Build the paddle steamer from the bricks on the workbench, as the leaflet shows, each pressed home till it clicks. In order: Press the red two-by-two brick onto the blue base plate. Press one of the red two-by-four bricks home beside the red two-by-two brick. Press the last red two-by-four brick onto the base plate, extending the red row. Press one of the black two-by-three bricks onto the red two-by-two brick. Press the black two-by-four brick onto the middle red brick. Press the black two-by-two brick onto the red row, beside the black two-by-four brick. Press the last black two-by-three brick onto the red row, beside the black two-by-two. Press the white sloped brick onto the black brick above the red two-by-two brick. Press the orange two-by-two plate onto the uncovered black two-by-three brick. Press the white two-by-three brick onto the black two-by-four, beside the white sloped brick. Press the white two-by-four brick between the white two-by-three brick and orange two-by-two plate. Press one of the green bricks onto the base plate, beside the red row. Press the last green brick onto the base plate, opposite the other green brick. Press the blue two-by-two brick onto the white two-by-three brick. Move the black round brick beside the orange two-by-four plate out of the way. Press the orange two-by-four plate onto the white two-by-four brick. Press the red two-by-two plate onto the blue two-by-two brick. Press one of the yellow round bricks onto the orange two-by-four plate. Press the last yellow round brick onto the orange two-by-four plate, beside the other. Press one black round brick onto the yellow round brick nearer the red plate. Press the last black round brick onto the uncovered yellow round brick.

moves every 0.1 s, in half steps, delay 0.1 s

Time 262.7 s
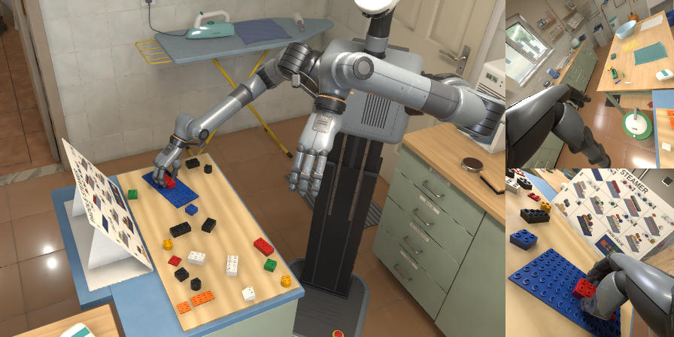C538 R438788596496600496428495431026t516526623i525568624m506567623r486543556e528709655 L540662456499600500535500594096t517513622i529394623m506393625r482393621e633638483

hold
hold
R500528502
R500518502
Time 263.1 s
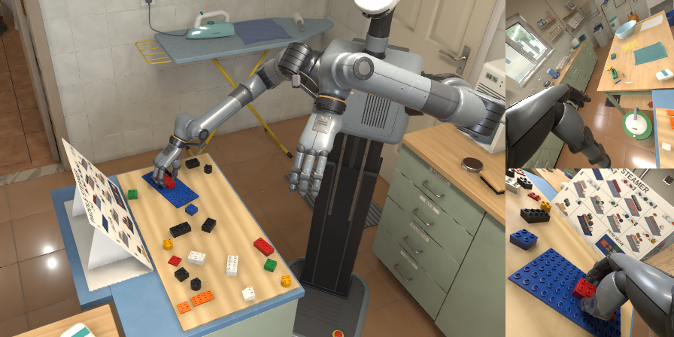C538 R438788596497600497428495431026t516526623i525568624m506567623r486543556e527709655 L540662456499600500534500594096t517513622i529394623m506393625r482393621e633638483

R500508502
R500502502
hold
hold
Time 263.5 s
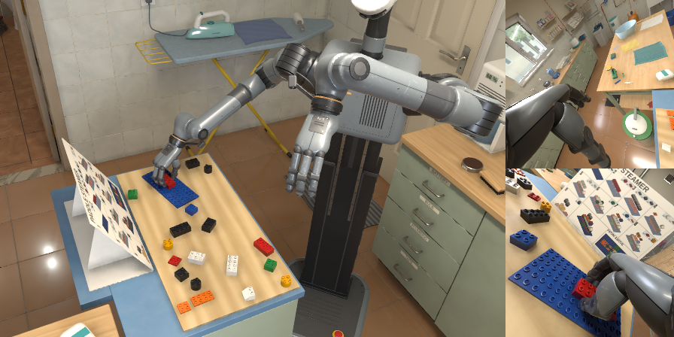C538 R438788596498600497428496431026t516526623i525568624m506567623r486543556e528708656 L538663455500600500534500594096t517513622i529394623m506393625r482393621e633638483

hold
L498500500
hold
R500502502
hold
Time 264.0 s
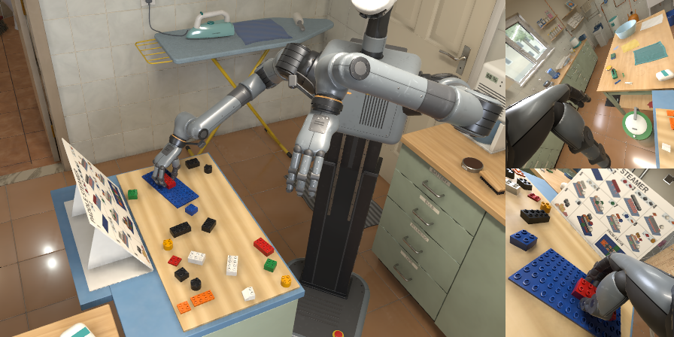C538 R438788596497600496428495431026t516526623i525568624m506568624r486543556e528708656 L538662455500600500534500594096t517513622i529394623m506393625r482393621e633638483

hold
Rt502516496i499492498m500492498
Rt500499500i500499500m500499500
Ri500501500m500501500
R500502502t500499500i500502500m500501500
Rt500499500i500502500m500502500
Rt500498500i500502500m500502500
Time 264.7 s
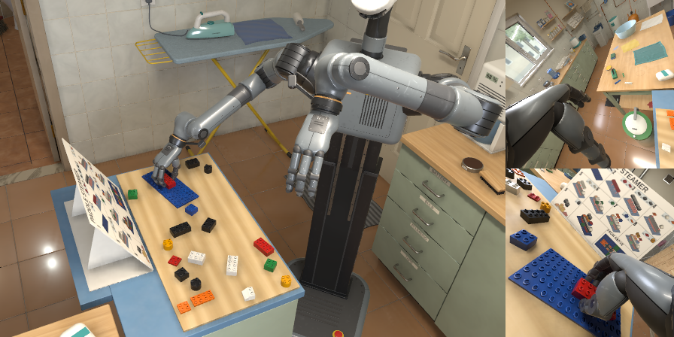C538 R438788596497600496428495431031t516524623i526571624m506570624r486543556e528708656 L538662455500600500534500594096t517513622i529394623m506393625r482393621e633638483

R500500498t500492500i501507500m500507500r500499504
Rt500491500m500507500r500498506
Ri500504500m500504500r500498508
Rt501498500
Rr500500504 L502500500
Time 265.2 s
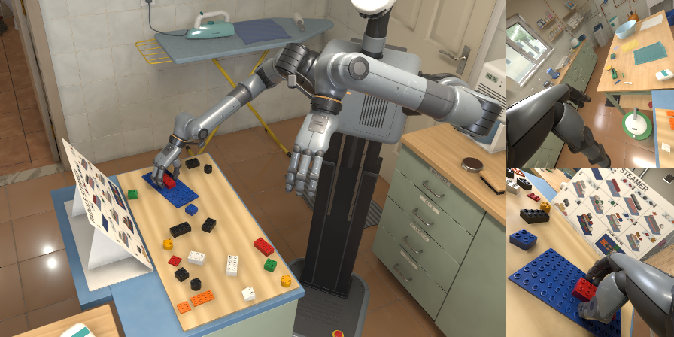C538 R438788596498600496428496431045t516516623i526577624m506577624r487541562e528708656 L538662456500600500534500594096t517513622i529394623m506393625r482393621e633638483

Rt501502500r500500502
Rt500501501
R502498500r500500501
R500492500
R500480502
